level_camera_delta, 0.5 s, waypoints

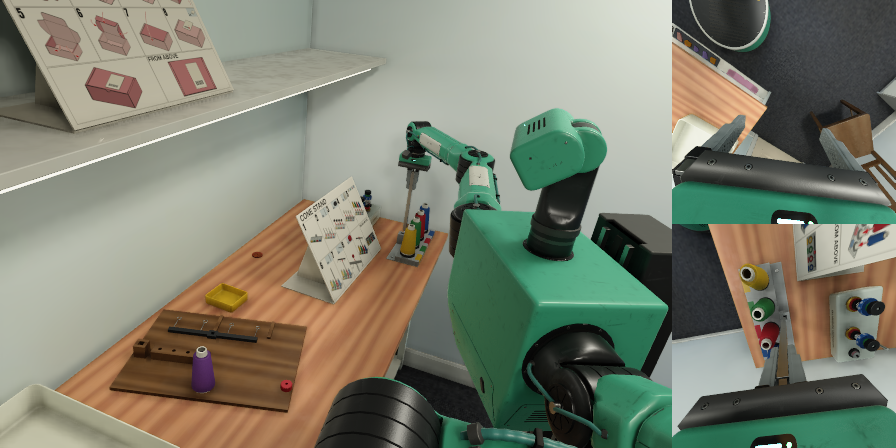R 335 638 1701, 1 100 0, -93 1 38, 12. L 43 454 196, 0 100 0, 8 0 -100, 110. Base. Camera 881, 4 43 90, 100 -8 0

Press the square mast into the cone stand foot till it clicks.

R499498498500500500488 L500500500500500500500 B500500500
